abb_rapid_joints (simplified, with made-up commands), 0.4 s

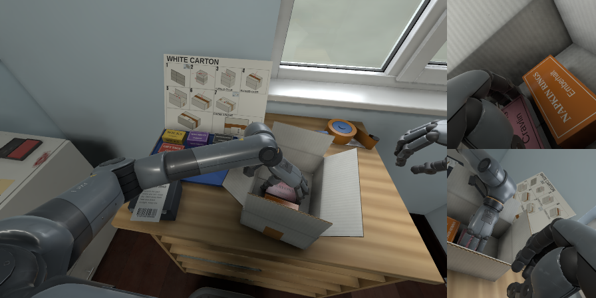R joints -5 61 35 126 106 -88 -28, 433 -343 242, 11 15 -98, 54 82 18, 14, tips 17 32 123, 25 61 125, 6 62 124, -14 62 121. L joints 51 25 -59 100 77 -65 -33, 451 -125 19, -2 -3 -100, 24 97 -3, 95, tips 16 14 121, 28 -98 125, 6 -98 125, -17 -98 121. Torso joints 656. Base. Camera 128 13 560, 66 11 -74, 16 -99 0
T_ROB_R: MoveAbsJ [-5.1,61.0,35.3,125.8,105.7,-88.2,-28.1], v10, fine, tool0;
T_ROB_R: g_MoveTo 13.6;
T_ROB_R: Set_thumb [17.1,31.6,123.4];
T_ROB_R: Set_index [24.8,61.5,124.7];
T_ROB_R: Set_middle [5.6,61.9,124.5];
T_ROB_R: Set_ring [-14.0,62.3,120.6];
T_ROB_L: MoveAbsJ [50.6,24.7,-59.2,99.6,77.3,-65.4,-33.2], v10, fine, tool0;
T_ROB_L: g_MoveTo 95.4;
T_ROB_L: Set_thumb [16.0,14.3,121.3];
T_ROB_L: Set_index [28.2,-97.7,124.6];
T_ROB_L: Set_middle [5.6,-97.6,124.6];
T_ROB_L: Set_ring [-17.2,-97.8,121.1];
Set_torso [656.5];
Set_base [0.0,0.0,0.0];

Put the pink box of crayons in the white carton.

T_ROB_R: Set_thumb [16.5,31.0,124.0];
T_ROB_R: Set_index [25.0,61.4,124.7];
T_ROB_R: Set_middle [5.6,61.9,125.1];
T_ROB_R: Set_ring [-14.2,62.3,120.7];
T_ROB_L: MoveAbsJ [50.8,24.9,-58.8,99.9,77.7,-65.7,-32.9], v20, fine, tool0;
T_ROB_L: g_MoveTo 96.0;
T_ROB_L: Set_thumb [16.3,22.3,117.5];
T_ROB_L: Set_index [28.4,-95.3,125.0];
T_ROB_L: Set_middle [5.6,-96.8,124.6];
T_ROB_L: Set_ring [-17.7,-104.3,121.1];
